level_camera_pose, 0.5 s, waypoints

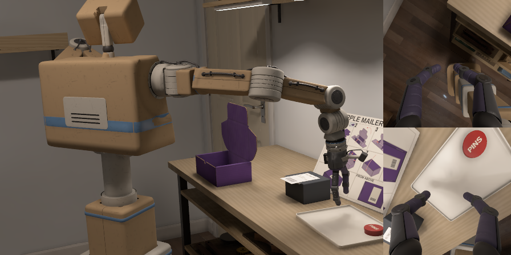R 425 531 1489, 12 99 4, -52 10 -85, 68, tips 0 -43 146, 0 42 147. L -302 442 2131, 19 94 29, 83 0 -56, 24, tips 0 21 146, 0 -20 147. Base. Camera 1458, -1 19 98, 100 6 0
R606633622512599504448510415068t500500500i500500500 L424611783519594529583500444024t500500500i500500500 B500500500

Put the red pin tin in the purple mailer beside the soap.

R622637597543587475451500413068i500501500 Lt500499500
